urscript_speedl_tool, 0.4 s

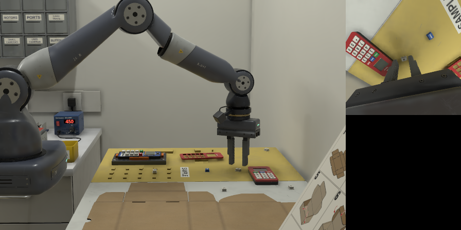R 182 362 1343, 1 100 0, -89 1 46, 29. Base. Camera 393, 0 17 99, 100 1 0

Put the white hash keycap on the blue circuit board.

speedl(in_tool([-0.002, 0.001, 0.006, 0.00, 0.00, 0.01]), a=5)
rq_move(189)
set_base([0.000, 0.000, 0.000])
